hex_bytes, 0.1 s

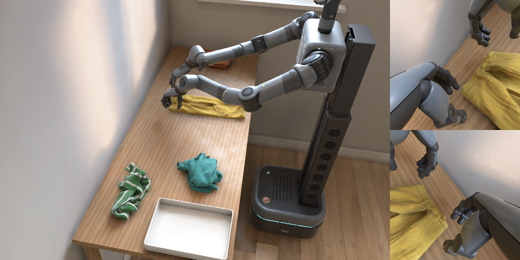R -75 1148 1668, 0 100 -1, -98 0 -20, 44, tips 16 17 123, 26 77 125, 6 77 124, -15 77 121. L -104 1149 1497, 0 100 -1, 84 -1 -54, 43, tips 16 -17 123, 26 -76 125, 6 -77 124, -15 -77 121. Base. Camera 1208, 1 66 75, 100 -1 0

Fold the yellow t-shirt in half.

82A82E82C7FF80080E8B28008008008008008008008008008008008008337C782C7FF8017F18BC800800800800800800800800800800800800800800800
